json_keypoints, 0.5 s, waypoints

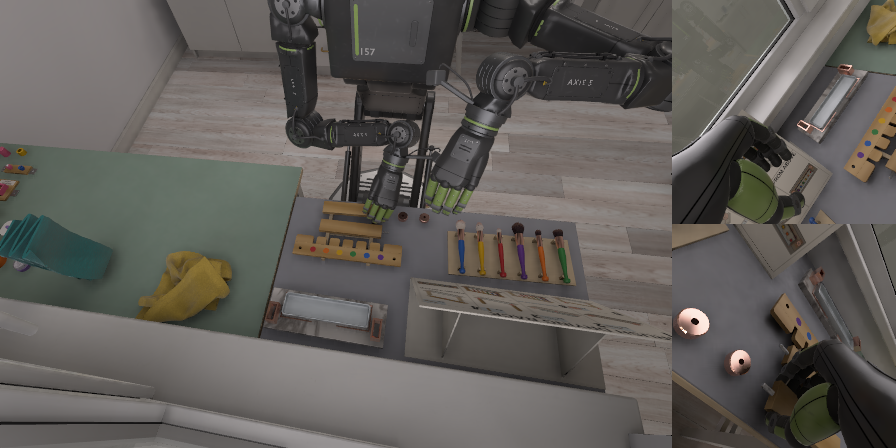R 306 20 24, 2 -29 -96, 100 4 0, 30, tips 16 26 124, 21 70 125, 4 71 125, -13 68 122, -28 68 109. L 411 145 291, 0 0 -100, -92 39 0, 38, tips 15 -20 125, 21 -73 125, 4 -73 126, -12 -74 122, -27 -76 109. Base. Camera 819 71 871, -46 -17 -87, -20 98 -8
{"right": {"points": [303.7, 55.2, 138.6, 280.5, 18.7, 23.9, 330.5, 20.9, 24.0], "thumb": [15.8, 25.5, 124.1], "index": [20.9, 70.2, 125.3], "middle": [3.7, 71.0, 125.3], "ring": [-12.5, 68.0, 121.5], "little": [-27.6, 67.6, 109.2]}, "left": {"points": [410.7, 145.7, 411.3, 384.3, 156.8, 291.2, 437.5, 133.9, 291.3], "thumb": [15.1, -20.3, 124.5], "index": [21.0, -72.8, 125.4], "middle": [4.1, -73.5, 125.6], "ring": [-12.4, -73.8, 121.7], "little": [-27.3, -76.0, 109.1]}, "base": [0.0, 0.0, 0.000]}

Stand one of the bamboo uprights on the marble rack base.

{"right": {"points": [339.4, 38.6, 195.0, 322.9, 22.2, 75.9, 358.4, 23.6, 76.1], "thumb": [16.2, 48.5, 116.1], "index": [20.3, 55.3, 121.3], "middle": [4.4, 62.6, 122.6], "ring": [-12.3, 64.9, 120.5], "little": [-27.0, 66.5, 109.2]}, "left": {"points": [410.8, 145.8, 411.2, 384.5, 156.8, 291.2, 437.3, 134.1, 291.3], "thumb": [14.8, -20.0, 125.0], "index": [20.9, -73.0, 125.4], "middle": [4.1, -73.4, 125.7], "ring": [-12.4, -74.2, 121.7], "little": [-27.2, -75.8, 109.1]}}
